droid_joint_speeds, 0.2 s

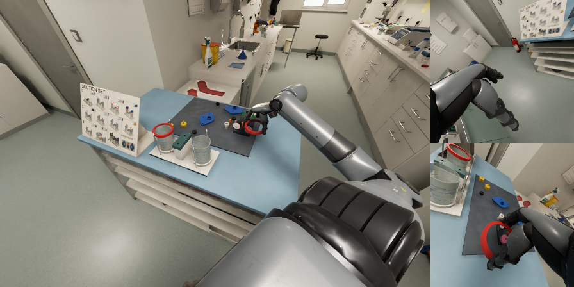R joints -23 59 31 114 67 -67 -1, 446 -551 171, 4 -1 -100, 100 1 4, 92, tips 17 -7 123, 29 101 125, 6 101 125, -14 43 56. L joints -25 71 65 127 90 -97 16, 369 480 399, 0 0 -100, -100 0 0, 96, tips 17 13 122, 29 -106 123, 6 -107 125, -18 -107 121. Torso joints 726. Base. Head -38 45. Camera 112 -51 624, 56 -44 -71, -62 -79 0

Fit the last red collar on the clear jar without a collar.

[0.22, 0.13, -0.20, 0.23, 0.25, -0.09, -0.16, 0.20, 0.000, 0.000, 0.000, 0.000, 0.000, 0.000, 0.000, 0.000, 0.000, 0.000, 0.000, 0.000, 0.00, -0.02, 0.04, 0.03, 0.01, -0.03, 0.01, 0.00, 0.000, 0.000, 0.000, 0.000, 0.000, 0.000, 0.000, 0.000, 0.000, 0.000, 0.000, 0.000, 0.000, 0.000, 0.000, 0.00, 0.00, 0.00]
